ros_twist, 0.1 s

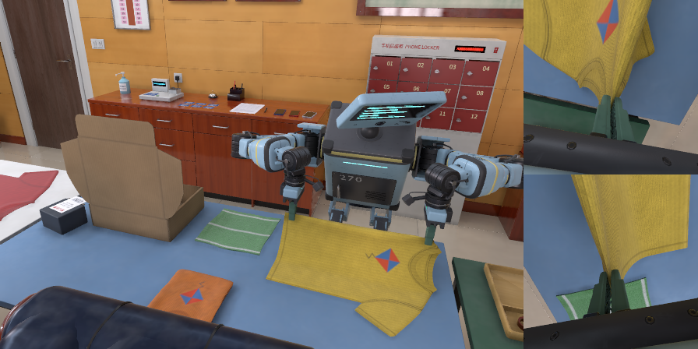R 536 -205 891, 3 -1 -100, 100 -1 3, 4. L 540 225 893, 3 0 -100, -100 0 -3, 4. Base. Camera 1609 32 1536, -87 -28 -41, -31 95 1

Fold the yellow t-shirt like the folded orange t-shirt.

right_twist: {linear: {x: -0.041, y: 0.001, z: 0.102}, angular: {x: 0.06, y: -0.11, z: 0.00}}
right_gripper: {position: 0.001}
left_twist: {linear: {x: -0.053, y: 0.002, z: 0.104}, angular: {x: -0.01, y: -0.12, z: 0.00}}
left_gripper: {position: 0.001}
cmd_vel: {linear: {x: 0.000, y: 0.000}, angular: {z: 0.00}}
